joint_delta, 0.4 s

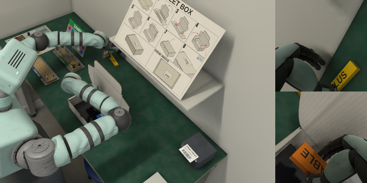R joints 99 30 -77 113 90 -119 144, 468 37 86, 0 -1 -100, 100 -2 0, 34, tips 14 16 105, 18 63 105, 4 63 105. L joints 88 46 -70 59 73 -63 46, 753 243 60, 7 22 -97, -99 16 -4, 42, tips 13 -12 104, 18 -67 105, 3 -67 105. Torso joints 157. Base. Camera 11 -763 1216, 45 47 -76, 77 -63 6

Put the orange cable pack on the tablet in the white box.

R424455472457389530482485t501516497i500489498m500494499 L499499500498500502499501t500500500i500500500m500500500 T501 B500500500
